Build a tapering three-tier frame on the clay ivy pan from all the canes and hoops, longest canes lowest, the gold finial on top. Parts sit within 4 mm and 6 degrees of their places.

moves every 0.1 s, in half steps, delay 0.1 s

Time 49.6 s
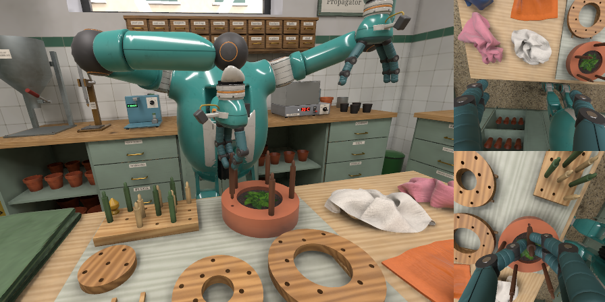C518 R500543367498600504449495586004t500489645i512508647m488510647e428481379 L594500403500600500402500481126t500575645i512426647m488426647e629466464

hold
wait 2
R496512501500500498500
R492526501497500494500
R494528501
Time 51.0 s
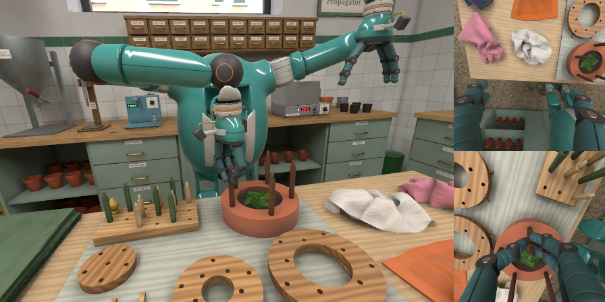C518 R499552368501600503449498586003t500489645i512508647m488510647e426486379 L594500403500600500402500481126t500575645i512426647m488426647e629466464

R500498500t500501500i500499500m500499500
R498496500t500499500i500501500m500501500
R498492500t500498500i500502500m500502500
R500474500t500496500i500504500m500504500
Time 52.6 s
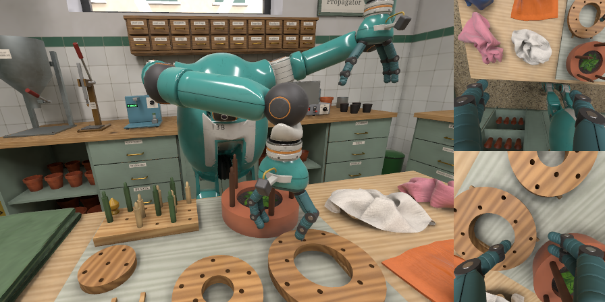C518 R523568338500600501418500557059t500462646i512538647m488538646e465499383 L595500403500600500402500482126t500575645i512426647m488426647e629466464

hold
hold
hold
hold
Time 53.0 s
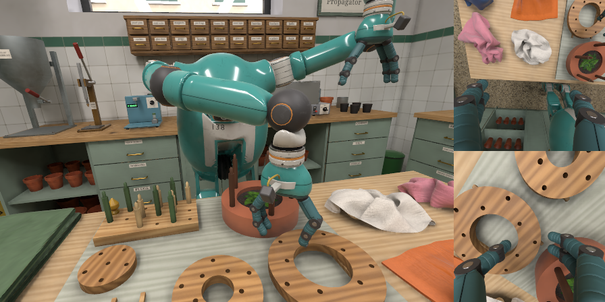C518 R523569337500600500417500556059t500462646i512538647m488538646e466500384 L594500403500600500402500482126t500575645i512426647m488426647e629466464

R502524500
R504546499
R504550501
R502540500
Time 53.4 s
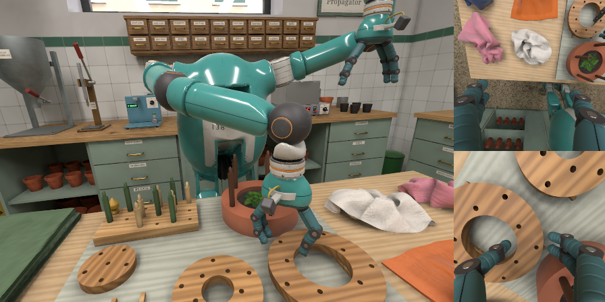C518 R524577337500600500417500556059t500462646i512538647m488538646e468504385 L594500403500600500402500481126t500575645i512426647m488426647e629466464

R500524500500500500500
hold
hold
Rt500504500i500496500m500496500
Rt500505500i500495500m500495500
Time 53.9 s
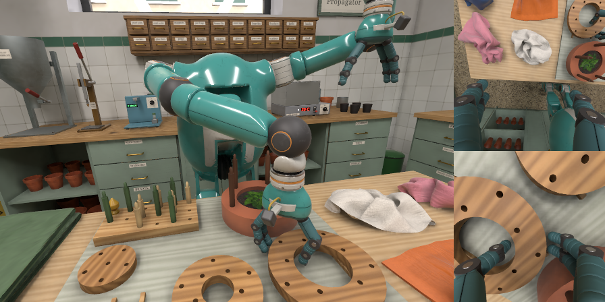C518 R524580337500600500417500556058t500462646i512537647m488537646e470506386 L594500403500600500402500481126t500575645i512426647m488426647e629466464

Rt500505500i500495500m500495500
Rt500505500i500495500m500495500
Rt500505500i500495500m500495500
Rt500506500i500495500m500495500
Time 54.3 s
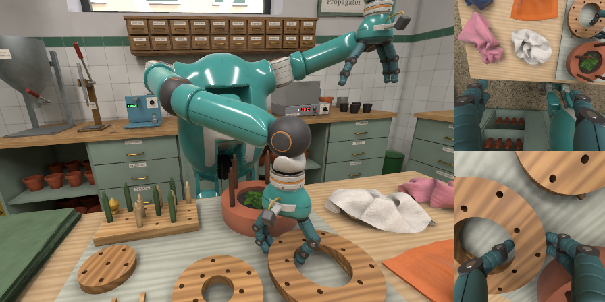C518 R524580337500600500417500556046t500468646i512532647m488532647e469506386 L594500403500600500402500481126t500575645i512426647m488426647e629466464

Rt500506500i500495500m500501500
Rt500505498i500497499m500497499
Rt500514496i500490498m500489498
Rt500522492i500483495m500481495
Rt500524492i500481495m500481495
Ri500480495m500480495
Rt500524491m500481495
Ri500481495
R500496500
R500486498
R500472498
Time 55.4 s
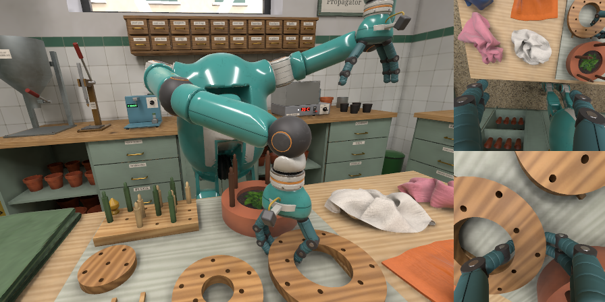C518 R524579337500600500417500556041t500472645i512529646m488529646e469506386 L594500403500600500402500481126t500575645i512426647m488426647e629466464

R500454500
R500438500
R500420498
R500410500
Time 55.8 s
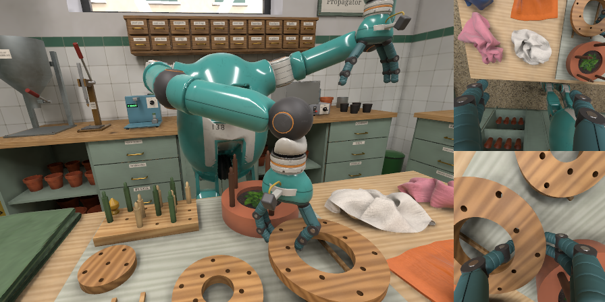C518 R524568337500600500417500556041t500472645i512529646m488529646e466498384 L594500403500600500402500481126t500575645i512426647m488426647e629466464

R499404504
R496404511
R487414531
R479430554
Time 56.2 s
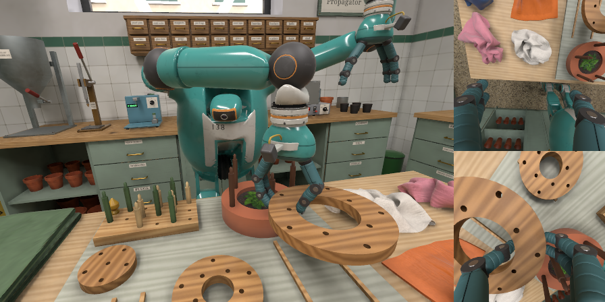C518 R523547339500600500417500556041t500472645i512529646m488529646e460486381 L595500403500600500402500481126t500575645i512426647m488426647e629466464

R470456574
R465478585
R462492589502500500500
R462494591
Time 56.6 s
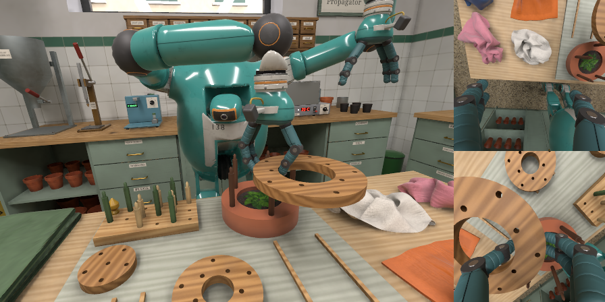C518 R516539356500600499417500556041t500472645i512529646m488529646e444481379 L594500403500600500402500481126t500575645i512426647m488426647e629466464

R462496591
R464496591
R464496591
R466496587
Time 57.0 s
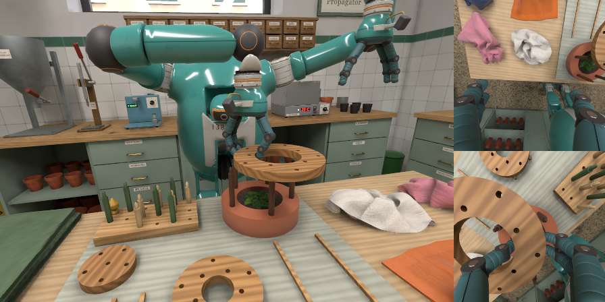C518 R508538376500600499417500556041t500472645i512529646m488529646e433479379 L594500403500600500402500481126t500575645i512426647m488426647e629466464

R474504563e476492504
R484512539e488498502
R495510519e496502501
R499504504502500500500
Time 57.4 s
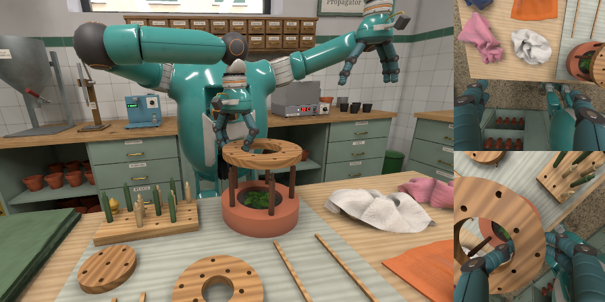C518 R503539388500600499417500556041t500472645i512529646m488529646e430478380 L594500403500600500402500481126t500575645i512426647m488426647e629466464

hold
hold
hold
R499508504500500498500
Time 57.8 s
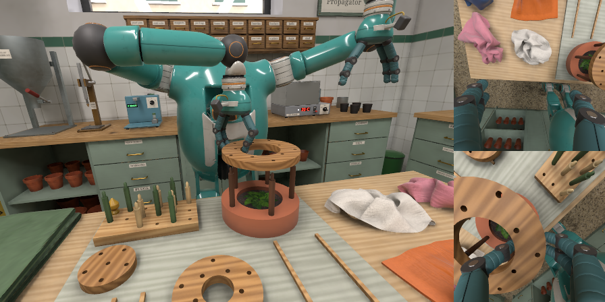C518 R503540388500600500417500556041t500472645i512529646m488529646e430478380 L594500403500600500402500481126t500575645i512426647m488426647e629466464

R499516506497500496500
R499518504
R500514500
R500514500
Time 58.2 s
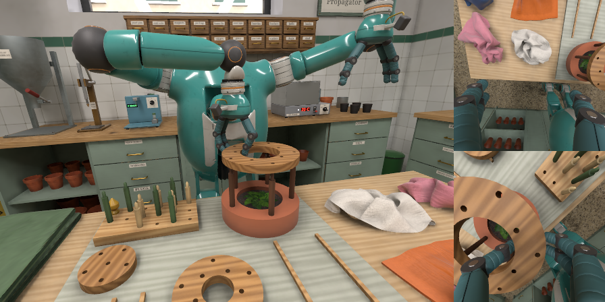C518 R503543389501600499417501556041t500472645i512529646m488529646e429480380 L594500403500600500402500481126t500575645i512426647m488426647e629466464

R500514500
R500516500
R500516500
hold
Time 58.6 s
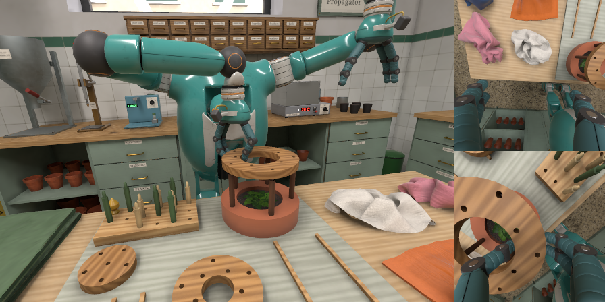C518 R503547389501600499417501556041t500472645i512529646m488529646e429482379 L594500403500600500402500481126t500575645i512426647m488426647e629466464

hold
R500500502
hold
R500500500
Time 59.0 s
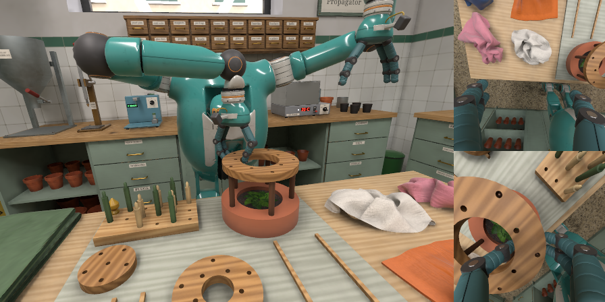C518 R503547389501600499417501556041t500472645i512529646m488529646e429482379 L594500403500600500402500481126t500575645i512426647m488426647e629466464

hold
R500500500500500500500t500518494i500485496m500485496
Rt500506499i500495499m500495499
Rt500499500i500501500m500501500
Rt500498500i500502500m500502500
Rt500497500i500503500m500503500
Rt500497500i500504500m500504500
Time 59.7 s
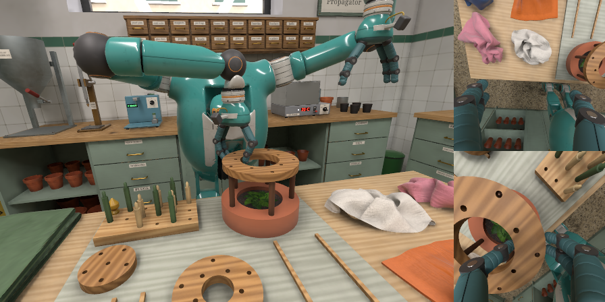C518 R503547389501600499417501556046t500468645i512532646m488532646e429482379 L594500403500600500402500481126t500575645i512426647m488426647e629466464

Rt500492500i500507500m500507500
Rt500494500i500505500m500505500
hold
hold
